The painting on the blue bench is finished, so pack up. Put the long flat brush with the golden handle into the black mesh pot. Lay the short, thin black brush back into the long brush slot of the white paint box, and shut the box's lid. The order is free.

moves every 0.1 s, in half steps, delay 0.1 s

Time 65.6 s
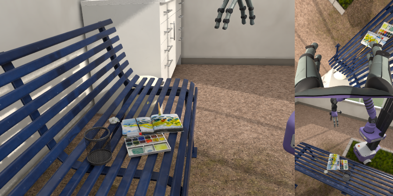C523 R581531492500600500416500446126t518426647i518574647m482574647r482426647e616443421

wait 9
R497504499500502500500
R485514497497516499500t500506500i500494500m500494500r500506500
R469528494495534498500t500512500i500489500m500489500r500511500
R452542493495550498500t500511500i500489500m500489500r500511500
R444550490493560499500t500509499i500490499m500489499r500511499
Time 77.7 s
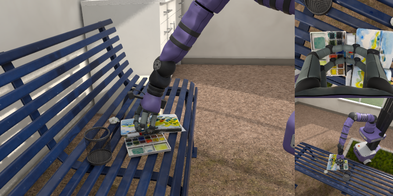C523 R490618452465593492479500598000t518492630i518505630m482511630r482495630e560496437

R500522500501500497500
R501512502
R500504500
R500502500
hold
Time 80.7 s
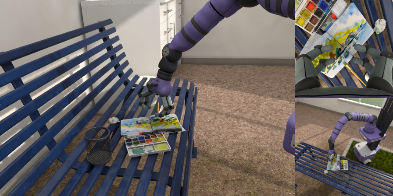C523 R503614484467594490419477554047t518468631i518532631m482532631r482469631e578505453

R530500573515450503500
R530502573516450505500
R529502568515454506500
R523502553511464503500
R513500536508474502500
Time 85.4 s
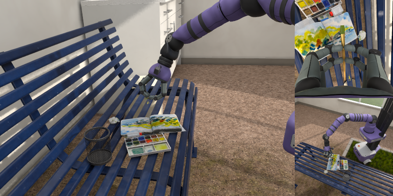C523 R495599486451584478416462539002t518490630i518508631m482509631r482491631e585508457

R446456429474526515500e517476502
R446456429473526513500
R447456431471528514500
R446456429472528516500
R447456431474528515500
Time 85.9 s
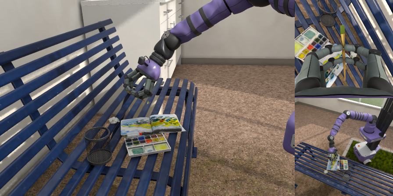C523 R479586467434570473436466569002t518490630i518508631m482509631r482491631e588502457

R446456429474528515500
R446458429474526515500i500492496
R447456431474526515500
R445458428472528516500
R444464426472528516500
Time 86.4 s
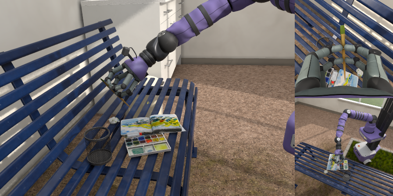C523 R463573447419553477461480590002t518490630i518509631m482509631r482491631e587500456

R444472426474528515500
R442484422476526514500
R444498426479522512500
R454506439484516509500
R468506456488512507500
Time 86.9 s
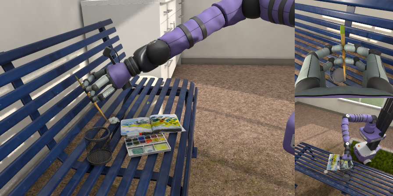C523 R449569429410541486482496598002t518490630i518508631m482509631r482491631e582511456

R482504476494508506500
hold
R499500498
R500500500498500501500
Rt500504498r500512492
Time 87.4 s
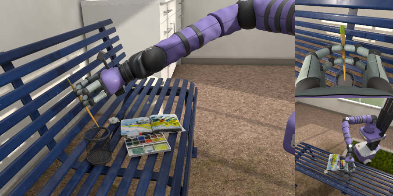C523 R446570424408538488487500599002t518490630i518508631m482509631r482491631e578519455

hold
R500504500
R502526499
R504550500
R505572502
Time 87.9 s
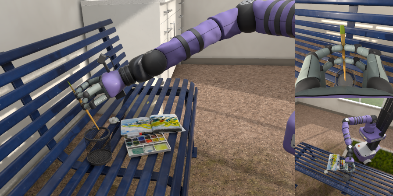C523 R446575424408537488487500599002t518490631i518508631m482509631r482491631e579525455

R507584501
R506578499
R504562500
R504548500
R504536500
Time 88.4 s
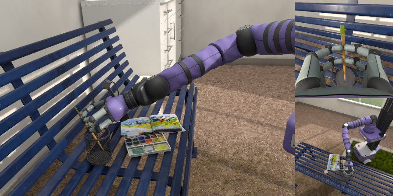C523 R447594424408537488487500599002t518490631i518508631m482509631r482491631e580542454

R502518499
R500506500
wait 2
Rt500502499i500496498m500495498r500506496
Rt501500500i500499500m500499500r500501500
Rt500499500i500501500m500501500r500499500
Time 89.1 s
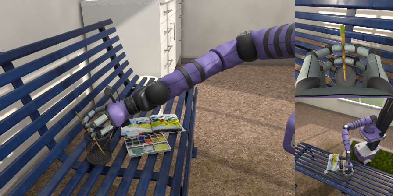C523 R448596424408537488487500599002t518490631i518508631m482509631r482491631e580544453

Rt500498500i500502500m500502500r500498500
Rt500497500i500503500m500503500r500497500
Rt500494500i500507500m500506500r500494500
Ri500507500m500506500r500494500
hold
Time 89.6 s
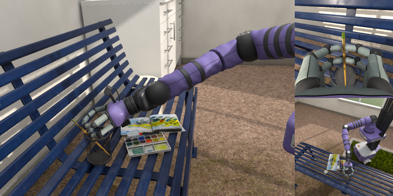C523 R448596424408537488487500599009t519487631i518512631m482512631r482487631e580544453

hold
hold
Ri500500499m500500499
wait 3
R522484502
R544466505502500499500
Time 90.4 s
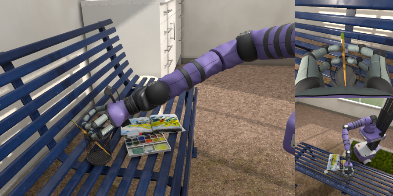C523 R449595424408537488487500599017t519483631i518517630m482516630r482483631e582543454

R561462507502500495500
R568474503503500489500
R563498497509504474500
R553522493514506460500
R547536490517508453500e434358464
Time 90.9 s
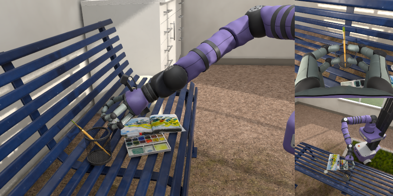C523 R466592425416554493489495599017t519483631i518517630m482516630r482483631e586518458

R546544492516508452500
R545548491516508452500
R545546491518508451500
R545546491518508451500e402410388
R543544492516510452500e408436382
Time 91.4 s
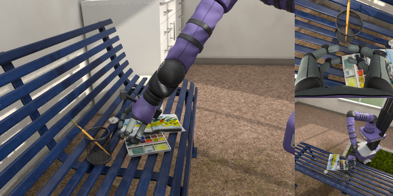C523 R480605423447585510492483598017t519483631i518517630m482516630r482483631e563490438

R542544493517510453500e417462386
R536540491518508458500
R531532489513506465500
R523524492509504474500
R511514496506502485500
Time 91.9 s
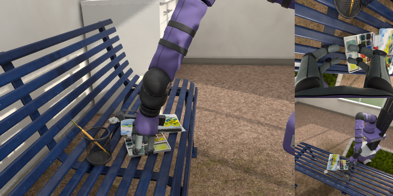C523 R490615422478595523491474596017t519483631i518517630m482516630r482483631e550486420

R502506496
hold
hold
Rt500503502i500499502m500500502r500501502
Rt500515507i500497511m500500511r500504510
R500502500t500533509i500494520m500495520r500506519
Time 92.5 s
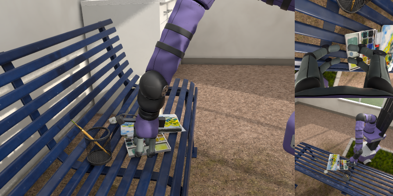C523 R491616421482595525491473596013t519487634i518516634m482517634r482483635e548488419

Rt500546502i500493521m500495521r500507520
Rt500542493m500493513
Rt500531487i500491504m500493505
Rt500525482i500487500r500505501
Rt499514489i500490499m500496499r500504499
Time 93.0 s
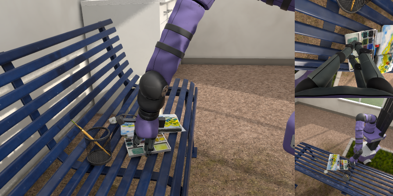C523 R491616421482595525491473596000t519524643i518533658m482511656r482490655e548488419

Rt495506493i500474491m500491491r500511490
Rt488491500i500474475m500495476r500505476
Rt486482502i500477458m500502460r500498461
Rt486476503i500485460m500503463r500494461
Rt493484502m500503474r500495477
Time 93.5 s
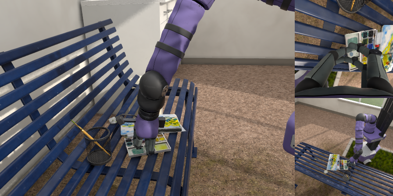C523 R491616421482595525491473596000t504507645i518509623m482507620r482493619e548488419

Rt496491500i500504490m500502491
Rt498499499m500503497r500498497
Rt499499500i500501496m500502498
R500510500498504501500t499500501i500500496
R502524499497512502500i500499497
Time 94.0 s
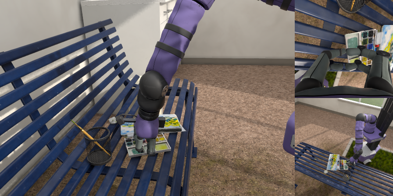C523 R491616421482595525491473596000t500499647i518513611m482511609r482489609e548488419

R503536501497516502500t500501500
R501540502498510501500i500499499
R500536504498504501500t500501500i500499499
R502532508
R504520516
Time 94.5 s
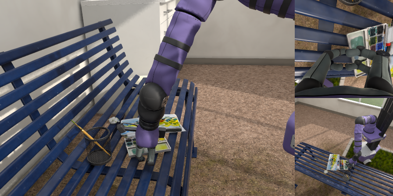C523 R492626422483596524500476597000t500500647i518512608m482511609r482489609e545496420

R504506519
R503492514
R503482505
R501478502
R499478503
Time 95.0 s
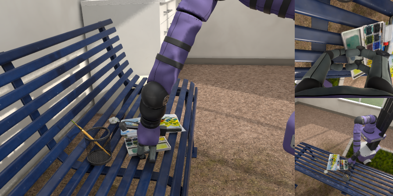C523 R493624425483596524500476597000t500500647i518511608m482511609r482489609e547494421

R500478504
R498476505
R497474511
R495472516
R495472524
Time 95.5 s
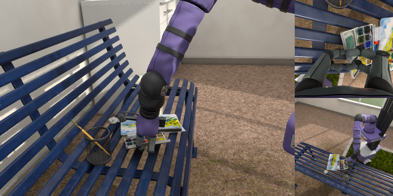C523 R492617428483596524500476597000t500500647i518511608m482511609r482489609e550489423

R495474528
R494480533
R492484534
R493490536
R491496537
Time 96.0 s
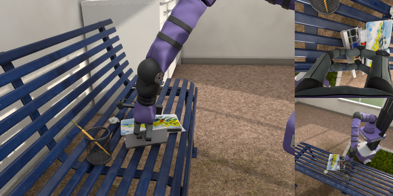C523 R490611436483596524500476597000t500500647i518511608m482511609r482489609e554488427

R492504539
R492510539
R493516536
R494522531
R493524525
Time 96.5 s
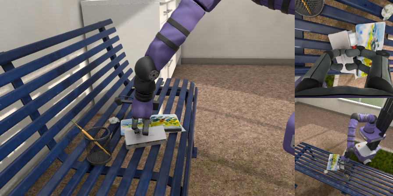C523 R488614446483596524500476597000t500500647i518511608m482511609r482489609e556493432

R496522521
R498518513
R498514505
R499510503
R501508502
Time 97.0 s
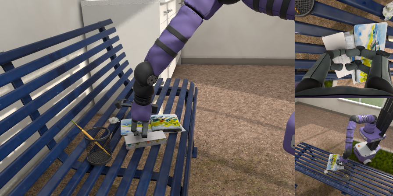C523 R487618450483596524500476597000t500502646i518511608m482511609r482489609e556498434

hold
Rt500497502
hold
R503490501t500496503
R503462501t501495503
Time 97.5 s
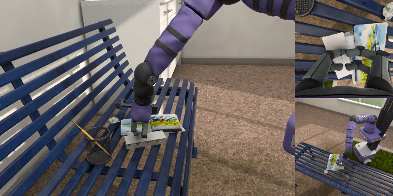C523 R487618450483596524500476597000t500502646i518511608m482511609r482489609e555499434

R514436492t500498501
R534424479t500501499
R544428475
R540444477
R527466483
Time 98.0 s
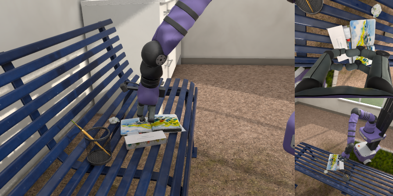C523 R494600446483595524500475597000t500500647i518511608m482511609r482489609e562483433

R512488493
R503500498
hold
hold
Rt501496502i500501504m500501504r500499504
Rt505478506i500509521m500510521r500490521
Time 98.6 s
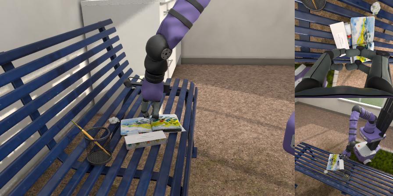C523 R497598444483596524500476597000t500500647i518511608m482511609r482489609e565478432

Rt509455507i500533537m500534537r500466537
Rt513443501i500550533m500550533r500450533
Rt511451495i500552517m500552517r500448517
Rt507468492
Rt505484495i500516498m500516498r500484498
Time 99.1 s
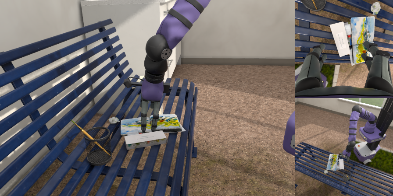C523 R497598444483596524500476597113t514436650i518565648m482565648r482435649e565478432

hold
hold
hold
hold
hold
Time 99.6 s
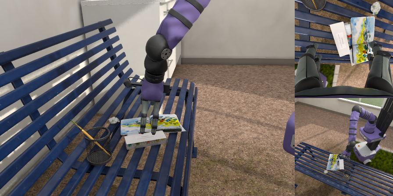C523 R497598444483596524500476597126t518426647i518574646m482574647r482426647e565478432

hold
hold
hold
hold
hold
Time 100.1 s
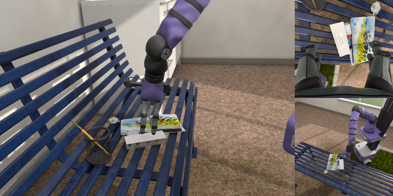C523 R497598444483596524500476597126t518426647i518574646m482574647r482426647e565478432

done
